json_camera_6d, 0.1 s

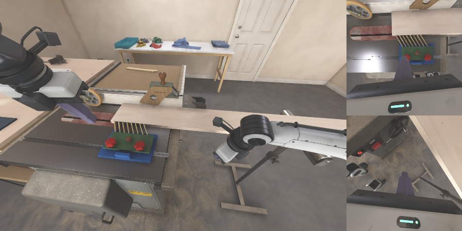R 194 177 503, -3 55 84, 81 -48 35, 0. L -260 10 364, 0 47 88, 100 -1 0, 0. Base. Head 0 44. Camera 1373, 0 -72 -69
{"right": {"position": [0.194, 0.177, 0.503], "rotation": [-0.588, -0.687, 0.427, 0.808, -0.478, 0.345], "gripper": 0.000}, "left": {"position": [-0.260, 0.010, 0.364], "rotation": [-0.005, -0.883, 0.470, 1.000, -0.005, 0.000], "gripper": 0.000}, "base": [0.000, 0.000, 0.000], "head": [-0.001, 0.767]}

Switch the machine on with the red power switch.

{"right": {"position": [0.185, 0.196, 0.521], "rotation": [-0.756, -0.611, 0.234, 0.652, -0.672, 0.352], "gripper": 0.000}, "left": {"position": [-0.260, 0.010, 0.364], "rotation": [-0.005, -0.883, 0.470, 1.000, -0.006, 0.000], "gripper": 0.000}, "base": [0.000, 0.000, 0.000], "head": [0.001, 0.767]}
